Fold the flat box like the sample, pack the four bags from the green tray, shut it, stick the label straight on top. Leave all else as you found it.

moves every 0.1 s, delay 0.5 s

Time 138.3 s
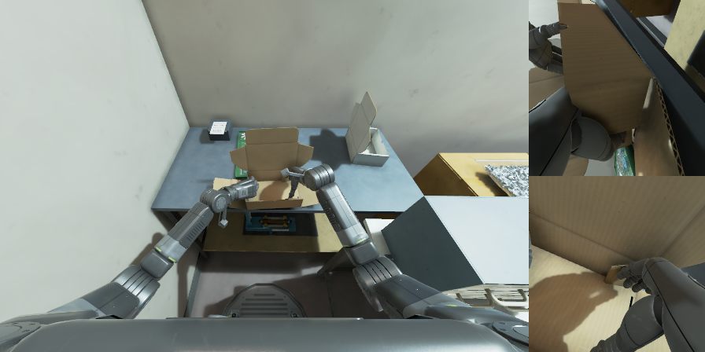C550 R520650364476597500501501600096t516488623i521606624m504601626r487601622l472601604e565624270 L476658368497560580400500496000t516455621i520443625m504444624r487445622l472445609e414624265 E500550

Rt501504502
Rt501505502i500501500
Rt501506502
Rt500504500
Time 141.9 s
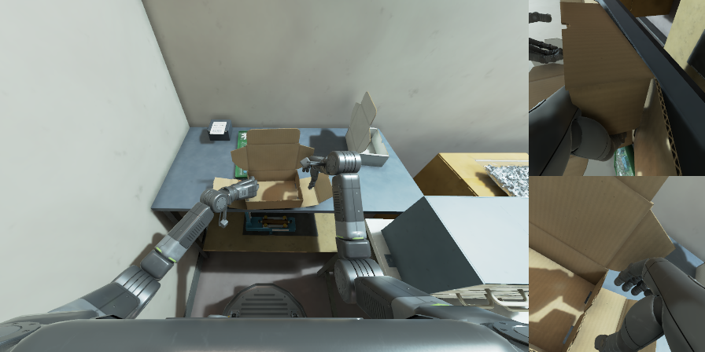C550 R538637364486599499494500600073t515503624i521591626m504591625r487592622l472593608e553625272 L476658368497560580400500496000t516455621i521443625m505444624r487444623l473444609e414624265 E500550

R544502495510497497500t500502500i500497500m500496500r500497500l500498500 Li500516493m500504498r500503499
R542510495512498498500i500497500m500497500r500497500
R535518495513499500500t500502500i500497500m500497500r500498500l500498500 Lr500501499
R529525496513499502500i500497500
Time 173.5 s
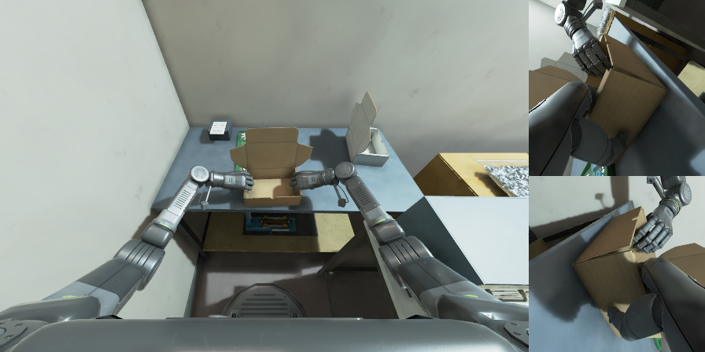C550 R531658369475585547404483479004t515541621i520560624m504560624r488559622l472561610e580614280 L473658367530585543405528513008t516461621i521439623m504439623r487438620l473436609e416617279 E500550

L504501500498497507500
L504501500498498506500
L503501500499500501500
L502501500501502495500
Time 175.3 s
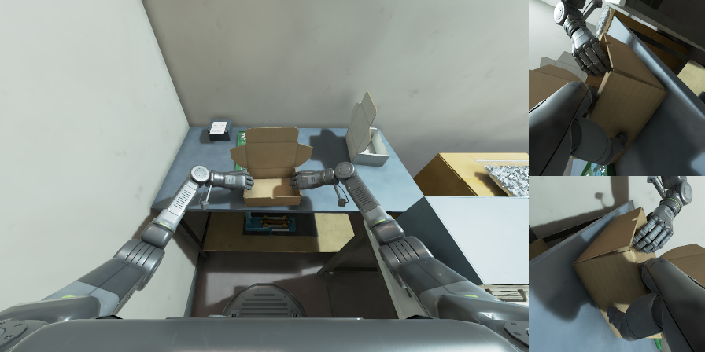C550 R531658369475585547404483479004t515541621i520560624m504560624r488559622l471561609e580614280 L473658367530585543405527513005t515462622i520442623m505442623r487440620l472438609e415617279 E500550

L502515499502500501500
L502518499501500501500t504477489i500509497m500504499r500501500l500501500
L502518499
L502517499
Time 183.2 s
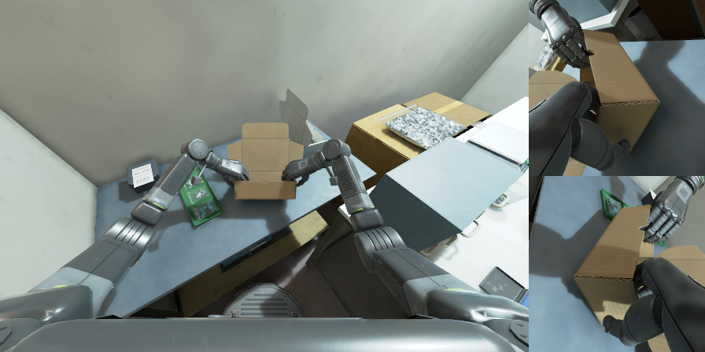C550 R525642360496600507400496500026t515526624i521567625m504568625r488569622l473571609e566612288 L466642360505600506400505501026t514474624i521433625m504432625r487432622l472429609e411605291 E500550

Ri500495499m500495499r500496499 L496508500i500505499m500505499r501504499
Ri500494499r500495499 Ll500501500
R505499499i500494499m500494499l500498500 L496500500i500506498m500506498r500505499
R505487499i500493498m500494498r500495499 L495488500500498501500i500507498
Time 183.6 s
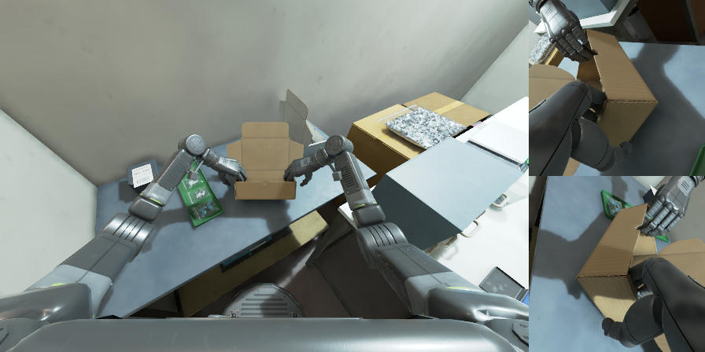C550 R527644360496600504400496500033t514525624i521573626m504572626r487572622l473572609e567612288 L463644360504600504400504501032t514475624i521428626m504428626r487428622l472428609e410605291 E500550

R506475499499503500500 L494476499500496501500t501502500i500505498m501504498r500503499l500499500
R509472498500508501500m500494498l500499500 L490475496499491501500
R512478496501514501500t501499500i499495499 L485483493499486501500t500504500i500502499m500502499r501501499l501496500
R515485496501518502500i499494499 L481490491499482502500
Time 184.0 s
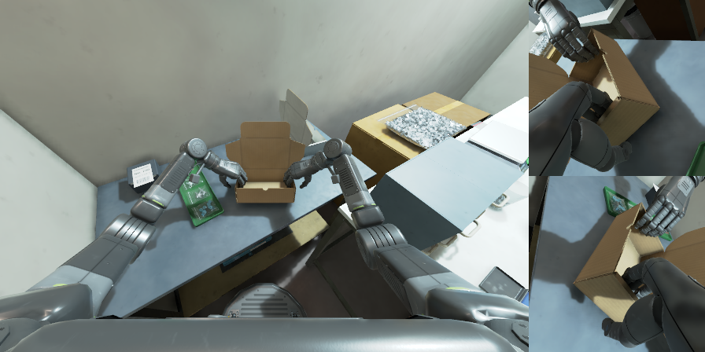C550 R527646360496600504400496500032t514525624i521572626m504572626r487572622l473573609e567612288 L463645360504600504400504501032t514475624i521428626m504428626r488428622l472428609e410606290 E500550

R518487496501520502500i499495499m500493498l500496500 L478493491498480502500t500505500i499503499m500504498r500504499l501498499
R521488497501521502500i500494499m500491497r501489498l501493500 L476496492498478502500i499506499m500508497r500509498
R524488498501523502500i500495499m500492497r500495498l502497500e505512481 L473496493498477503500t500505500i499507499m500511497r500512498l502500500
R526488499501524502500t500505499m500491497r500500498l502497500 L471498493498477504500i499510499m499515497r499516499l502503501
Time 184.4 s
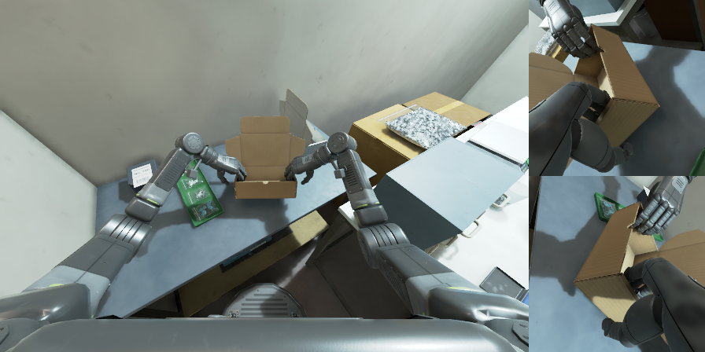C550 R527636359494600504401494509033t515524624i521572625m504573626r487575622l472575609e569612286 L462637358504600503400504491038t515477624i522425625m504424626r487422622l472423609e407605289 E500550

R528488499502525501500t500510498i499489498m499486497r498504498 L469500494499476504500t500499500i499505500m499506498r499503500
R500499499500499500500t501517496i498480498m498478497r497499500l501498500 L500499499500501500500t501491500i498510500r498504500l501507502
R499501501500495500500t502522493i498474496m498473496 L502500501500505500500t501493499i498512500m498514499r498509502l500505501
Rr498495501 Lt500502500i499510500m498513500r498511501l499498500
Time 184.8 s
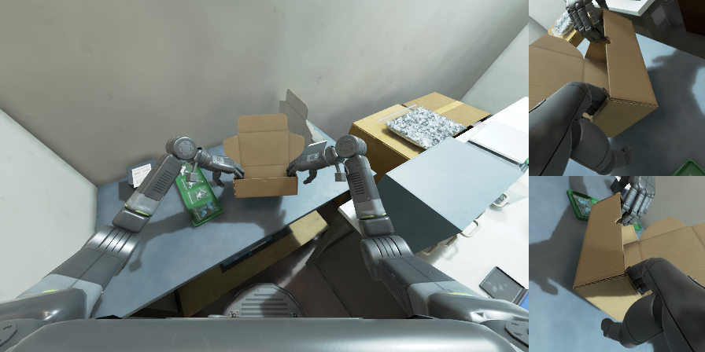C550 R529631357490599507406489531042t515524624i522578626m505584627r489590623l470580609e569617280 L460633354504600501406504467054t515482624i522416625m505411626r489406622l472414608e402608283 E500550

Rt501509496r500496500l500499500 Lt500511500i500503500r499511500l500495500
Rt500502500r500497500 Lt499512501i499503500
Rt498474508i499501501m499493499r500493501l500501500 Lm499511500r499516500l500496500
Rt498473508m499493499r500484500 Li499505500m498513499r498519500l500495499
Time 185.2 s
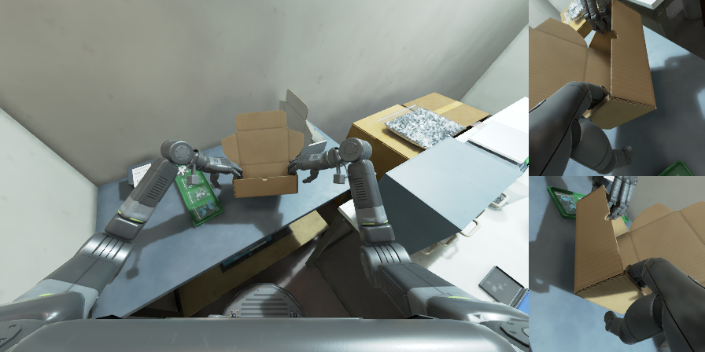C550 R528630356490599506407488536020t516540620i521572625m505579627r488597622l472574609e569618280 L460632353504600501407505464051t516477624i521414625m505408625r489402621l473419609e401608282 E500550

Rm499491498r500484500 Lm498514499r498521500l500494499
Rm499487497r500485499 Li499505500m498515499r498521500l501493498
R506499500i500498499m499486496r500483499 Li500504501m499511500r498513501
R507503498504502500500i500498499m498485495r500482498 L494504499504498502500t500496500i500501501m500501500r499504501l501499499
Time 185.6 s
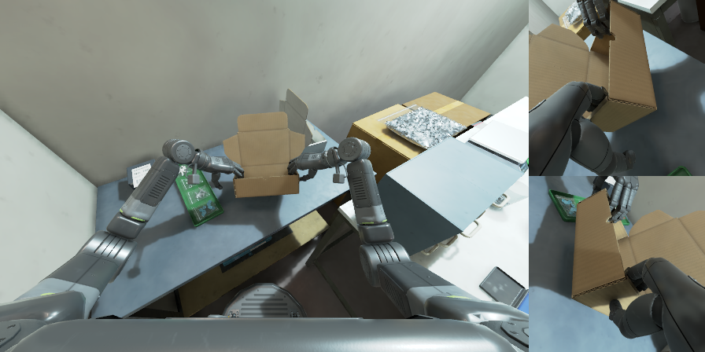C550 R528630356489599507408487538015t517544619i521571625m505578627r488592622l472573609e569618279 L461632353505600501408505462064t515489624i521413625m505407625r489402621l472418610e401609281 E500550

R507511496509503500500i500498499m499485495r500481498 L493511498509498502500m500500499r500502501l502500499
R507516494512503501500m499485495r500480497 L493515496512499502500i500499500m500500499r500501500
R506518493513503501500m499485495r500478496l501503500 L493516496513499503500m500502500r500502500l501494500
R506518494514503501500m499486495r501477495l502505500 L493516496514499503500t501489499i500508500m499506500r499504501
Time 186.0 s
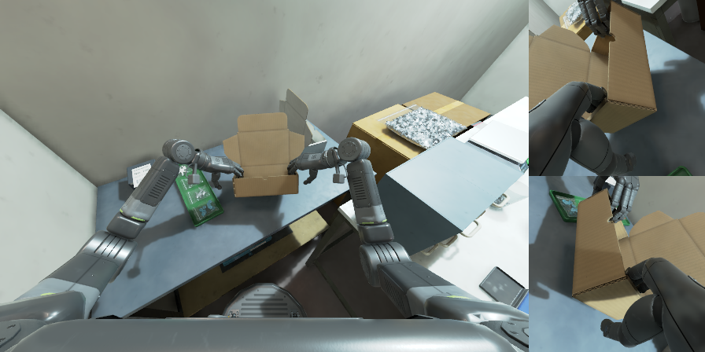C550 R528630356489599506408487537038t515523625i521573626m505578627r488586623l472574609e569618279 L461632353505600501408505462063t515490625i521415625m504409626r488404621l471419610e401608281 E500550

R506519495514503501500i500501501m500486495r501476494 L494517497514498502500t502477496i499516500m499511500r499507502
R507519495514502501500m500487495r501475494l503508500 L494517497514498502500t502471493i499521499m499514500
R507520495514502501500r501474493e495511468 L493518497514499502500
R507520496514503501500m500487495r501473493l503510500 L492519497514499503500t501486495i499523498m499517499l500504500
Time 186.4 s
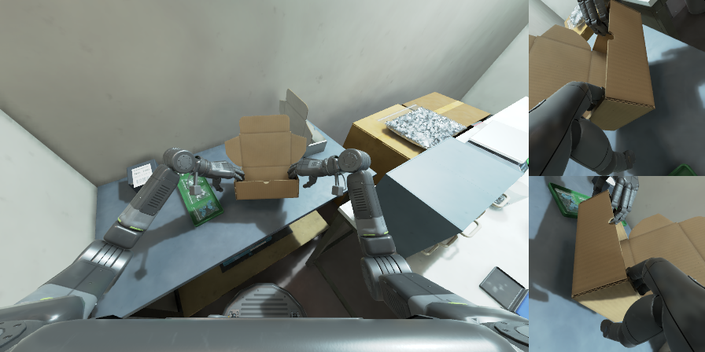C550 R528635354487597520409480536035t515522625i521571625m504574626r487581623l471570609e569623270 L460637352503599514407508463065t515486625i521409625m505403625r489397620l473416609e399612275 E500550

R508520496514503501500m500487495r502472492l502511500 L491519497514499503500t500496499i499521498r499504501l500505499
R509519496513503501500r502471491l502512500e502504473 L491518498513499503500t500505502i499517499m499513499
R510518497511504501500r502470491l502513500e510501477 L490517499512499503500t498531507i499508499m499515499r499524499l500502499
R510515499508504500500r501469490l502513500e511500484 L491514500509498502500i499509500m499518499r499527498
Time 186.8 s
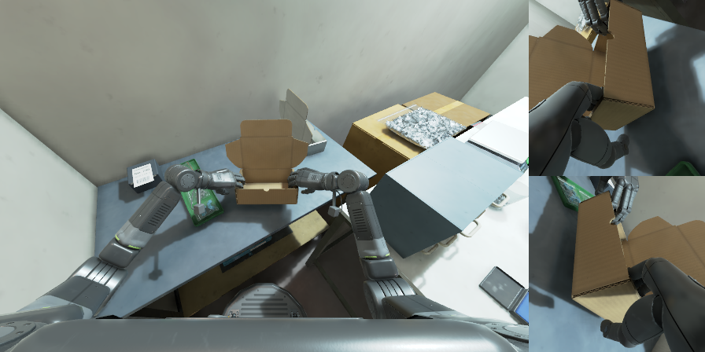C550 R527643353485591538410471532035t515522625i521572626m504572625r487579622l471568609e568628257 L461644351502595532407513466034t517458619i522413625m505405625r488399622l473414610e397616265 E500550

R510511501505503500500r501468489l502514500 L490510501505498502500i499510500m499520499r499523498
R510508502r501467489l502515500 L489508503i499509500m499520498r499523497
R511507503r502466488l502516500 L488508504t500504501i499505500m499516498r499520499l500497500
R511505504501500497500t500498500i500501500m499489495r501467488l502518499 L490507505502501500500t500496500i499503500m499504499r499505500l500497500
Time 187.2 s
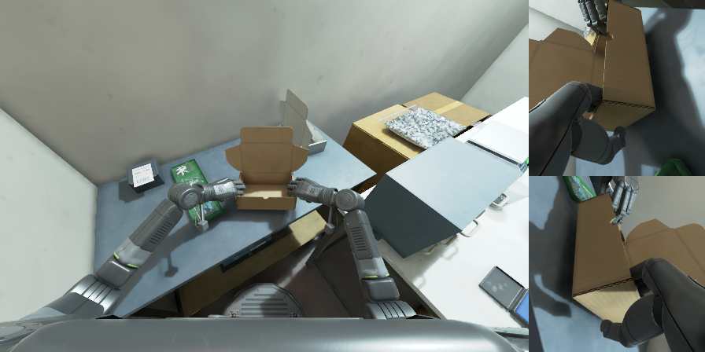C550 R526651352483583553411464527034t515522625i521572626m504572625r488579622l471568609e568630247 L461651351500588548406517469036t516463621i522416625m505409626r488402622l473419609e397619257 E500550

R510503505501496493500t500500499i500499499m499487494r501465487l502517499 L493505506503506499500t500503500i499500499m499507498r499511500l501495500
R508500505501492490500t500497500i500503500m499490495r501468488l503521499 L496503507504509498500m499509498r500513500l502495500
R505499505501491489500t500501500i500500499m500488495r503466487 L499502508504510498500t500506500i499502499r500515500l502491500
R503498505501490489500t500495500i500505500m500495496r503472490l505527498 L500500507503511501500t500503500m500511498r500516500l502489499
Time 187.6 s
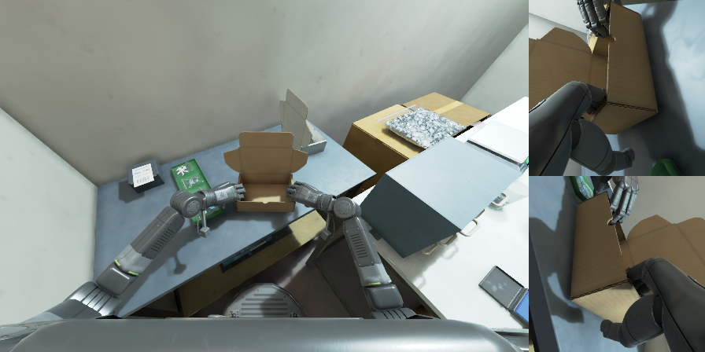C550 R526654352482580557411462525035t515522625i521572626m504572626r488579623l470570609e569630246 L461654351500585552406518471053t515485624i522419626m505414627r488408621l472422609e397619256 E500550

R501497504500489489500t500499500i500501500m500492496r502471489l506527498 L502498506502511505500t500503500i500501500r500517499l503487498
R499496504499489489500t500494500i500505500m500498496r502476491l503537495 L504495506500511508500r500517499l503486498
R497495504499488490500t500495500i500505500m500499497r501478491l501541494 L506494505499511510500r501516498l502483498
R496495503499490492500m501501498r502480492l501541495 L506495503499509508500m499508498r501515498l503478497
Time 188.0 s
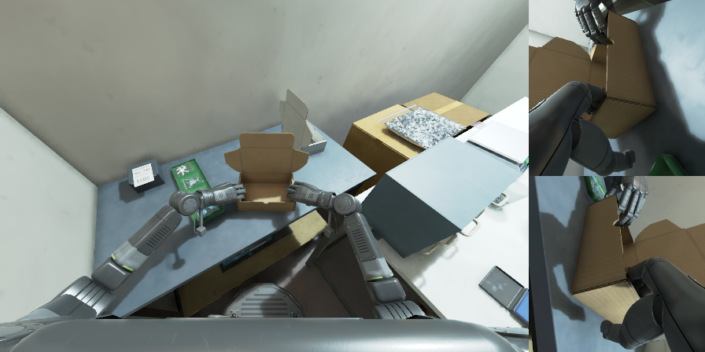C550 R527654353486581557405473515037t515520624i521573626m503572625r487576622l469564609e573628250 L462654353510582556404522484057t515487624i521417625m504413626r487409621l471424610e393616259 E500550

Rm501501500r501481492l499545491 L505497501500506504500i500499500l502473496
Rr501483493l500543492 Ll502470496
Rm500500501r501483493l500543491 L506499498500502501500m500505499r500510498l502468495
Rm500500501r501483493 L506499498l501466494
